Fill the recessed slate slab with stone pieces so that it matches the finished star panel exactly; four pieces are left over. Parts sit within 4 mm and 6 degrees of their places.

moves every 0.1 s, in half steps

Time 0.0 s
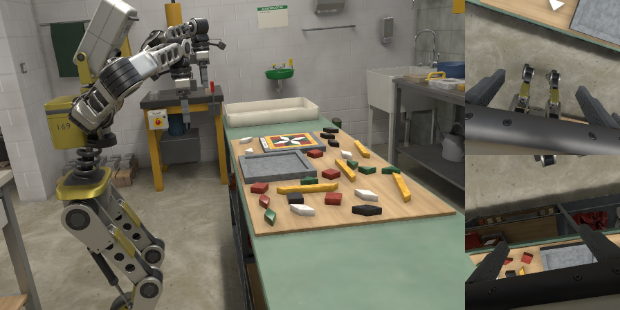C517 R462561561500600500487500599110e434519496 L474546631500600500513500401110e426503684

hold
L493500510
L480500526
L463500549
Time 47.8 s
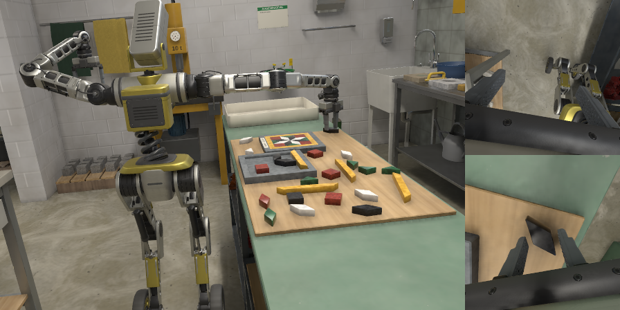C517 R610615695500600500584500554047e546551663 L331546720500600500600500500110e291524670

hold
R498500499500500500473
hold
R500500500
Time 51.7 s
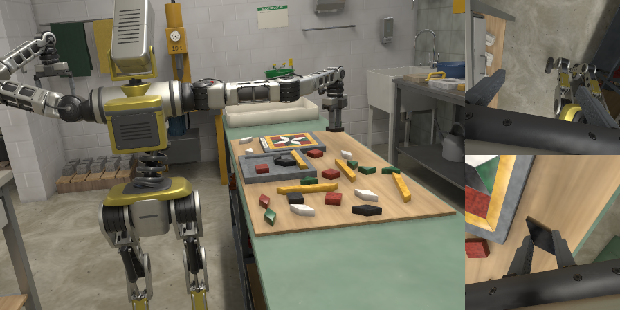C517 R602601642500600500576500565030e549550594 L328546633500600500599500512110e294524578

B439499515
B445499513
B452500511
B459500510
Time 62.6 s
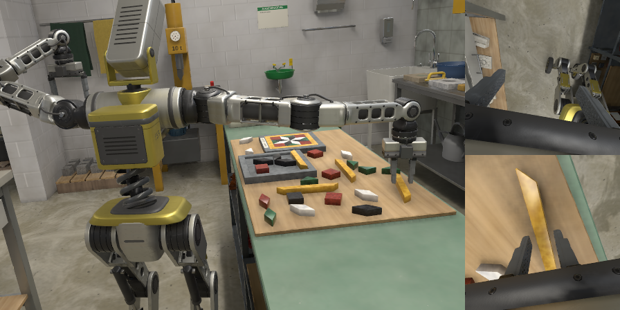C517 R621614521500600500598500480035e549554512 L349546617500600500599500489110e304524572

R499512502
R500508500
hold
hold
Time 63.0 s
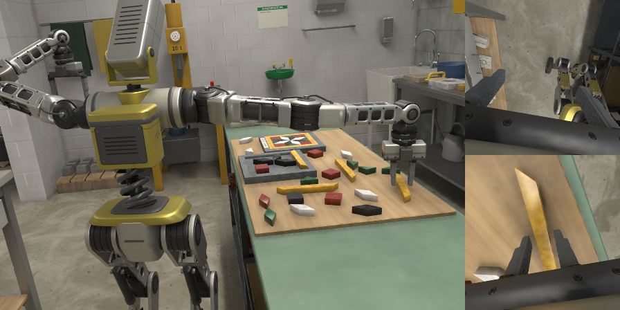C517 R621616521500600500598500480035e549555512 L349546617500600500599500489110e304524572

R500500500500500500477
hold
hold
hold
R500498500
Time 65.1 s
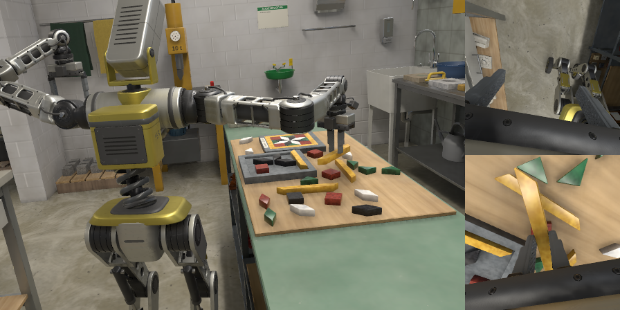C517 R582599559501600500572499430021e542552499 L349546617500600500599500489110e304524572

R424494578499530502500
R424496578500530500500
R424496578502530501500
R424498576502530501500e528504550
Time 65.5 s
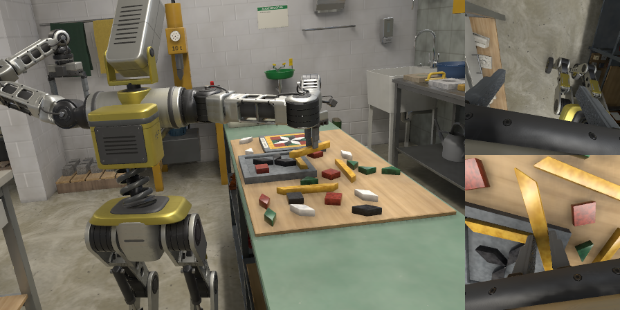C517 R563598578500600500552500415021e547551506 L349546617500600500599500489110e304524572

R424498576500530500500
R424500576500530500500
R424502576501530503500
R424502576502530501500
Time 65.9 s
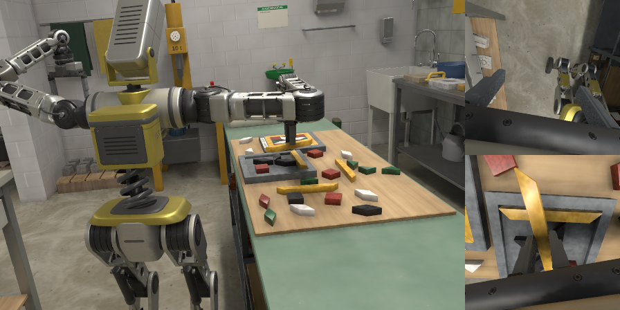C517 R547599594500600500533500405021e553550520 L349546617500600500599500489110e304524572

R424504576500532500500
R425506574500530500500
R440508561500528500500
R458506540502524501500
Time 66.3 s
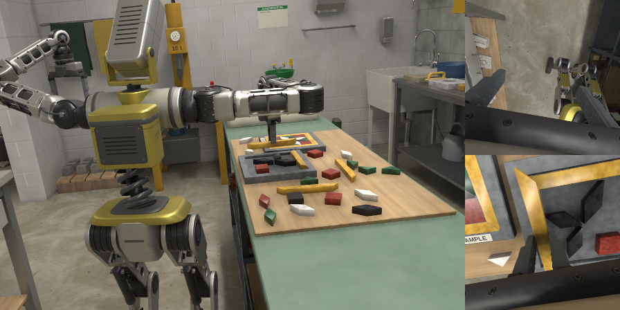C517 R533600608501600499512499401021e557549539 L349546617500600500599500489110e304524572

R480504520502514501500
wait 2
R500498500
hold
R500502500
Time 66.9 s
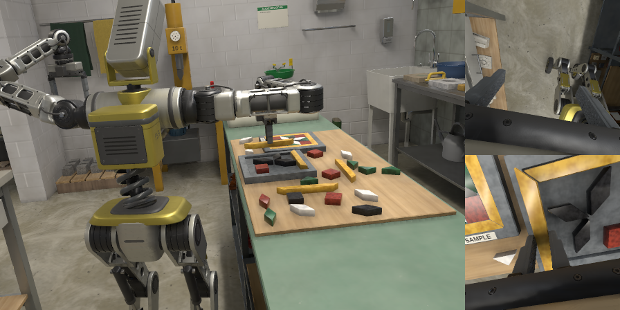C517 R531601609500600500508500400021e557549542 L349546617500600500599500489110e304524572

R500508500
R499512497
R499510497
R501510498
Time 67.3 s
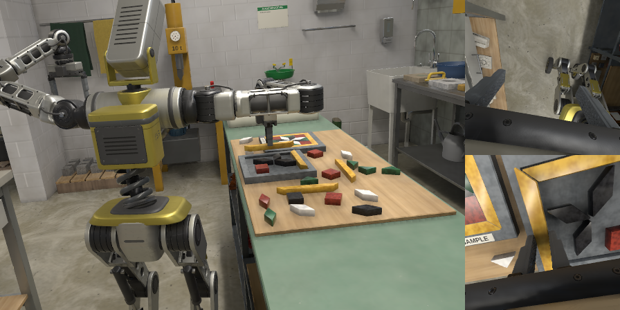C517 R531603609500600500508500400021e557549541 L349546617500600500599500489110e304524572

R500510500
R498510499
R498510499
R500512500
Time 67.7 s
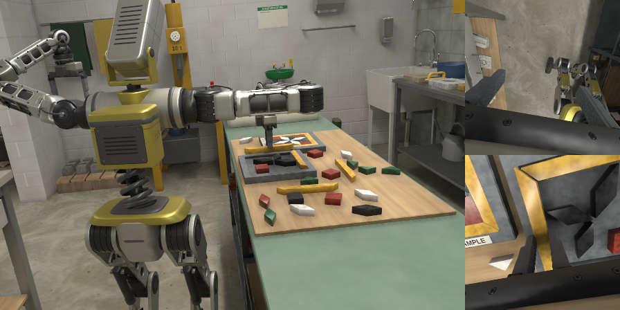C517 R531606609500600500508500400021e557549541 L349546617500600500599500489110e304524572

R500512500
R500510500
R500508500
R500510500
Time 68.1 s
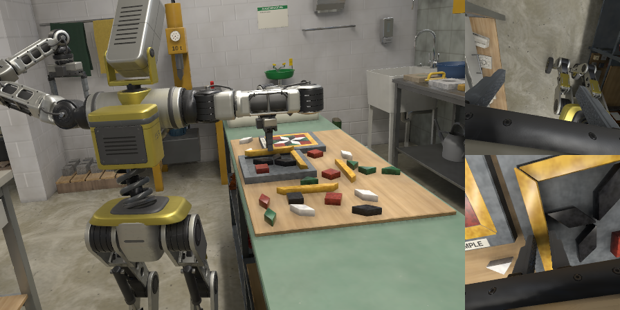C517 R531608609500600500508500400021e557550542 L349546617500600500599500489110e304524572

R500510500
R500510500
R501510503500502500500
R503510503
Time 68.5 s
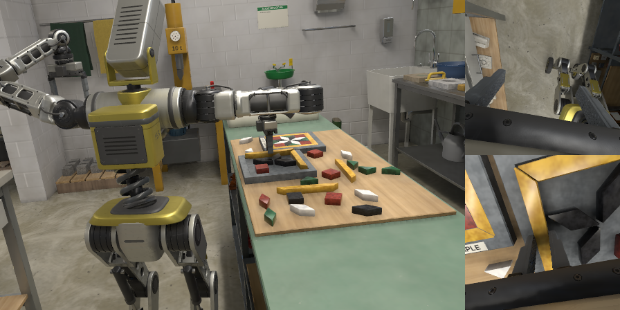C517 R531611609500600500508500400021e557550542 L349546617500600500599500489110e304524572

R502508501
R500506500
hold
hold
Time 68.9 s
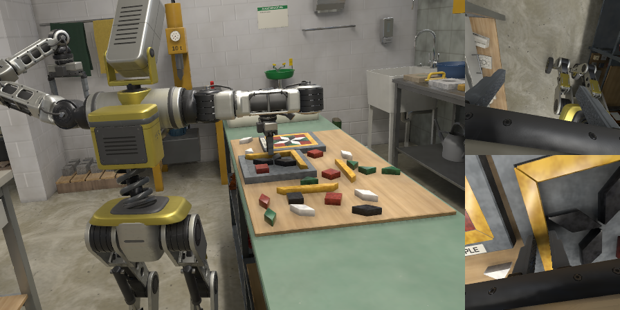C517 R532612609500600500507500400021e557550542 L349546617500600500599500489110e304524572

R499502502500500500510
R499502502500500500504
hold
R501500498
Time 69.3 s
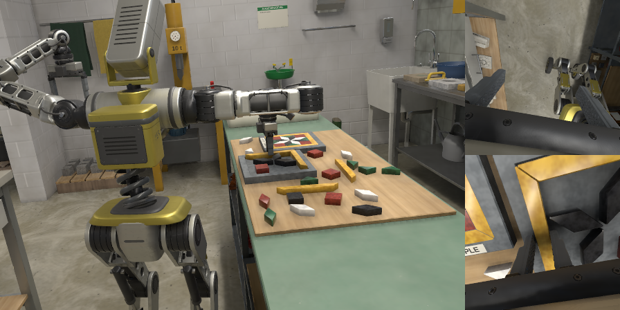C517 R531612609500600500508500400025e557550542 L349546617500600500599500489110e304524572

R501494498
R500480500
R499472508
R494476524500498500500
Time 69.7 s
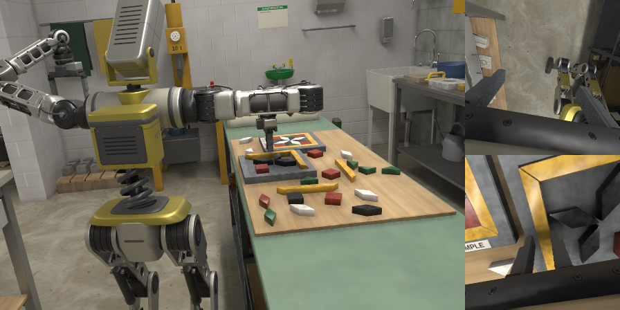C517 R531609610500600500507500400025e557550542 L349546617500600500599500489110e304524572

R486484546500496500522
R479488572500494500500
R473488589500494500500e490494596 Le500500500
R472490597500496500500e481490601
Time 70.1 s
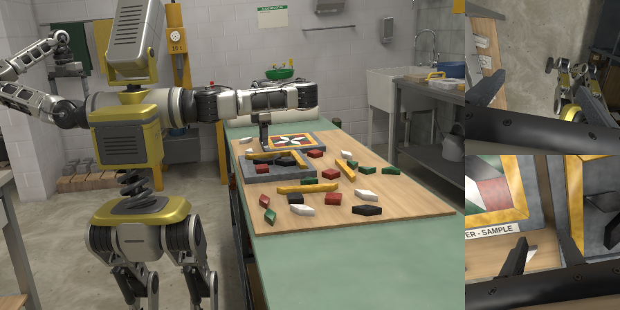C517 R527606623500600500511500401047e556550557 L349546617500600500599500489110e304524572

R472492597500496500500
R471496594500494500500
R471498594500494500500
R473502595502494501500
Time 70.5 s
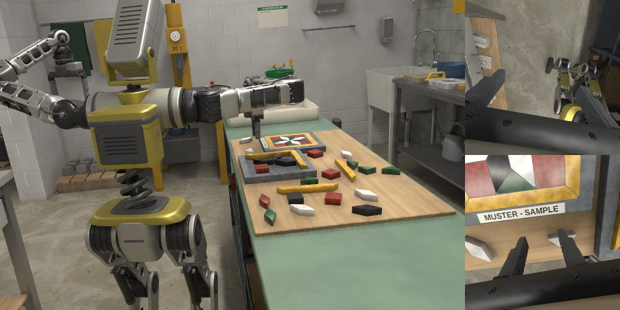C517 R520604646500600499515499401047e549549578 L349546617500600500599500489110e304524572

R472504597
R472506597503496499500
R473510595501494498500
R473514595501494498500
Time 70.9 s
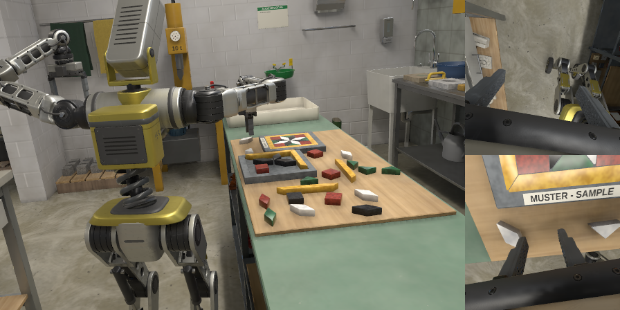C517 R514606667500600499519499402047e537549596 L349546617500600500599500489110e304524572

R474514587500494500500
R481514568
R489512545503496499500
R497508521503498499500
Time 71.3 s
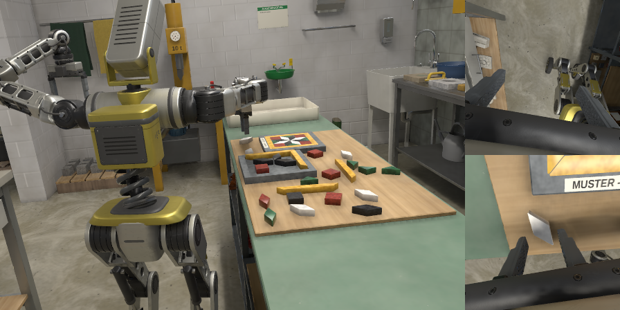C517 R510608679500600499522499402047e521551608 L349546617500600500599500489110e304524572

hold
hold
R500500500
R500506500
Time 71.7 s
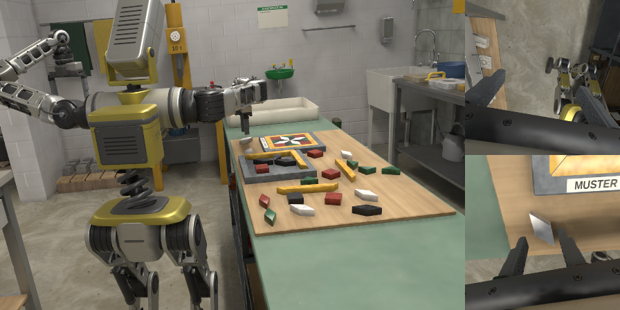C517 R510608680500600500522500402047e521551608 L349546617500600500599500489110e304524572

R500522500
R500534500
R500532500
R500524500
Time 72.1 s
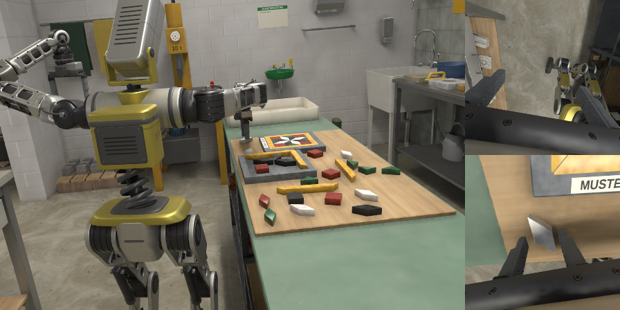C517 R510614680500600500522500402047e521554609 L349546617500600500599500489110e304524572

R500514500
hold
R502500501
R502500501500500500474
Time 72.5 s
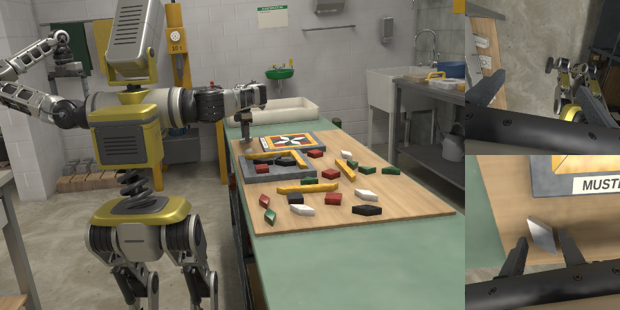C517 R510616680500600500522500402047e520555609 L349546617500600500599500489110e304524572

hold
hold
hold
hold
R500490500
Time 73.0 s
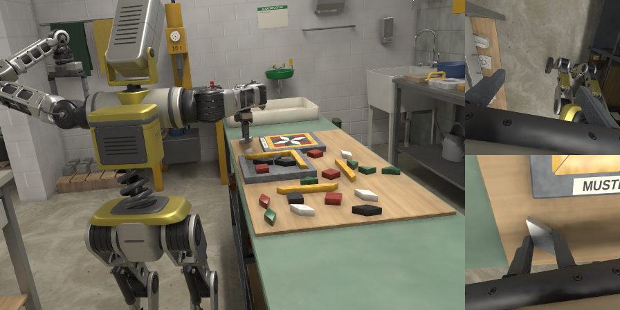C517 R510616680500600500522500402030e520555609 L349546617500600500599500489110e304524572

R500478500
R500462500
R499452497
R506458483
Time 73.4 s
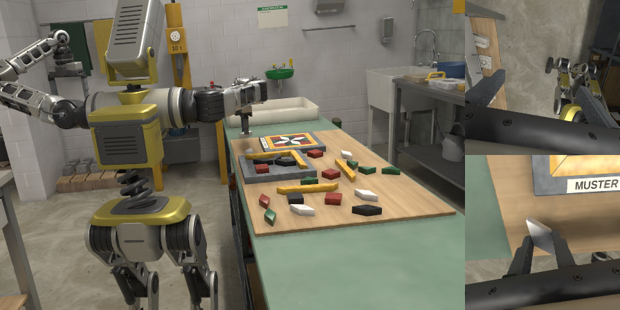C517 R510607679500600500522500402030e521551608 L349546617500600500599500489110e304524572

R515476463500502500500
R525488434500504500500
R531488411499504502500e586488425
R535486397499504502500
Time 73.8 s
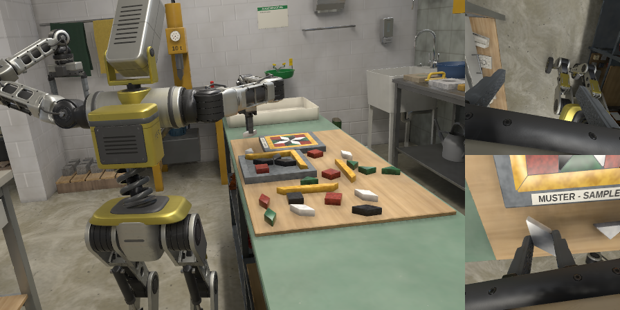C517 R515605667500600501520500402030e535549598 L349546617500600500599500489110e304524572

R537488394497506501500
R538492394
R538494394497504501500
R538496394500504500500
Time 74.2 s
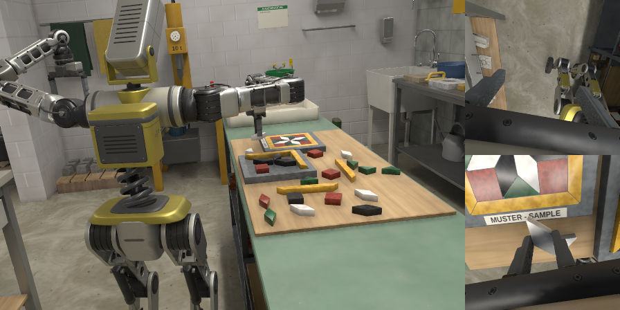C517 R523602645500600500517500401030e549548578 L349546617500600500599500489110e303524572

R537498394500506500500
R536498396
R538500396497504501500
R538502396497504501500
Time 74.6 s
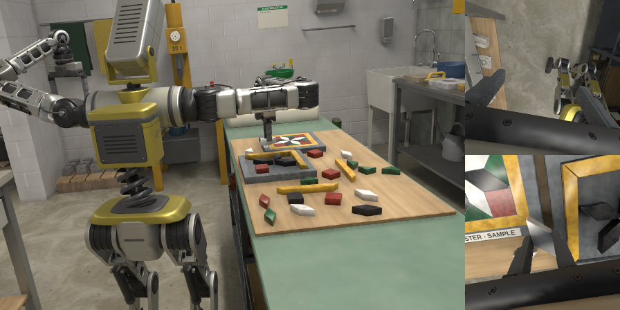C517 R532602620500600500513500401030e556548555 L349546617500600500599500489110e303524572

R538502394497504501500
R538504394500504500500e495506384
R537506398500506500500e485510386
R529508415e481510406 Le500502500
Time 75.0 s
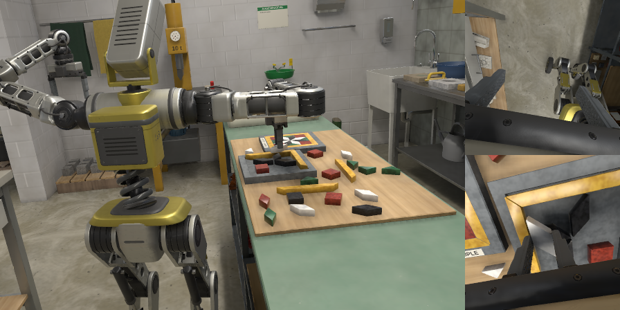C517 R539603600500600501510501400030e556550530 L349546617500600500599500489110e304524572

R521506439498504499500
R513506466
hold
hold
